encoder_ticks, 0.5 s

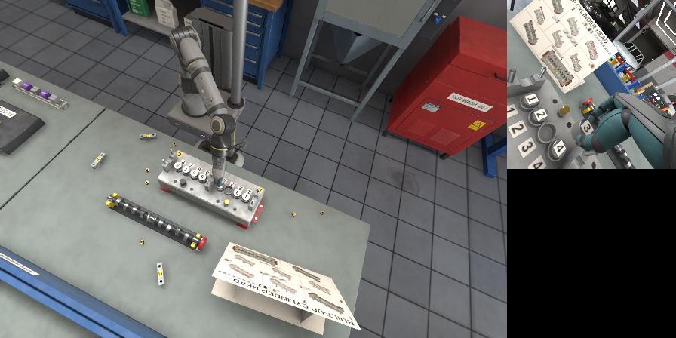R joints -24 14 27 100 -41 42 59, 422 327 192, 0 0 -100, 97 24 0, 15, tips 13 19 105, 12 57 105, 6 37 53. Torso joints 563. Base. Camera 757 521 990, -47 -11 -87, -41 91 10
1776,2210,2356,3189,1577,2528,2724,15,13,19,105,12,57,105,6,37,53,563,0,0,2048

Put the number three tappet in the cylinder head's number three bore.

1720,2272,2335,3234,1471,2434,2811,0,14,31,102,14,46,102,6,38,53,563,0,0,2048
